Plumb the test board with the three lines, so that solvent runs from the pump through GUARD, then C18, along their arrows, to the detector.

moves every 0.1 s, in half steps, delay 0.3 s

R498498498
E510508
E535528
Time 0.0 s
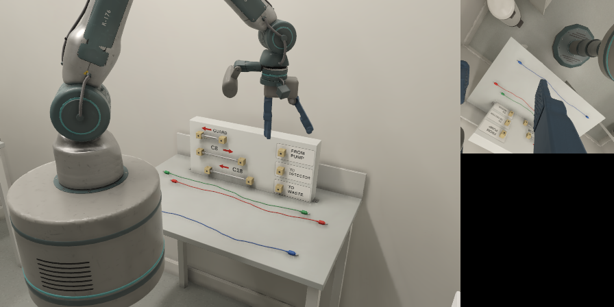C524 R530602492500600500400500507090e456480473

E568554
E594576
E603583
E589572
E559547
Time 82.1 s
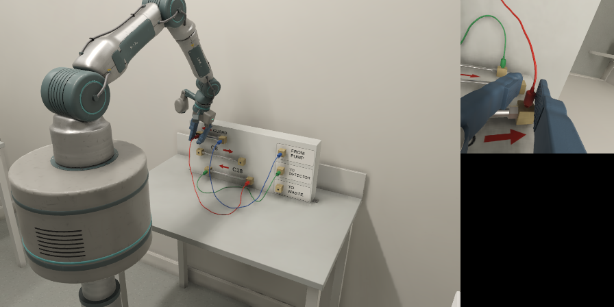C524 R465663634474595517416469545024e451529569

R486472466
R486454449498500496500
R489442433496500493500
R491440414491500487540
R493446395486498478540
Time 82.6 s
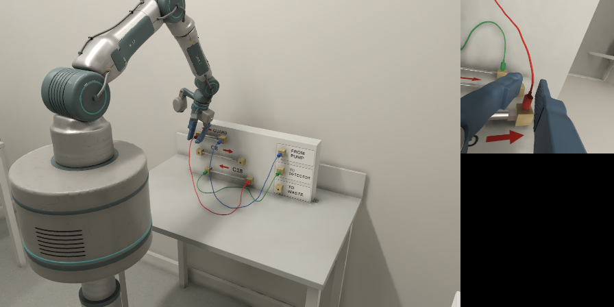C524 R464659628474595517416470545024e450522566

R491456384481498474540
R492466384480500472540
R492478400483500477525
R493486429488500482500
R496492459492500489500
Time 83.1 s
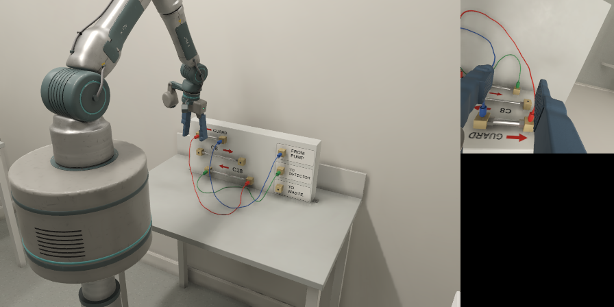C524 R462647603491599506412490547064e441503553

hold
R499498494
hold
hold
hold
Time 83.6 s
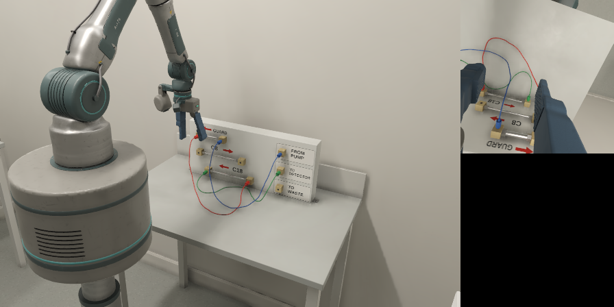C524 R461645594500600500412500547090e438498550

hold
hold
hold
hold
hold
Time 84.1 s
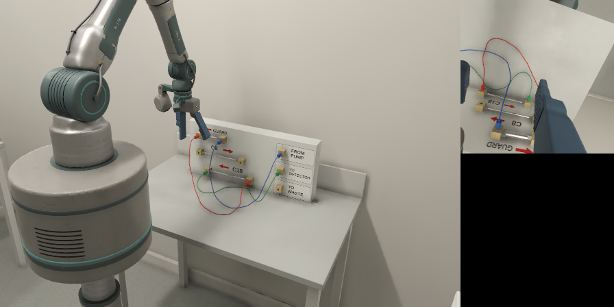C524 R461645593500600500412500547089e438498550

hold
hold
hold
hold
hold
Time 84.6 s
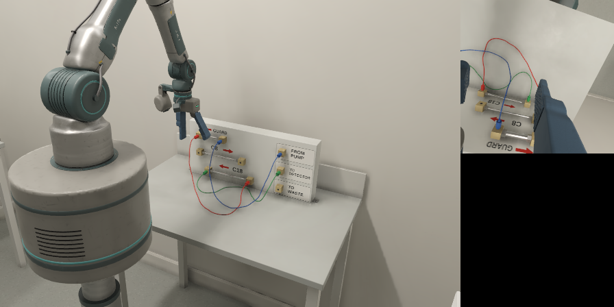C524 R461645593500600500412500547089e438498550

done
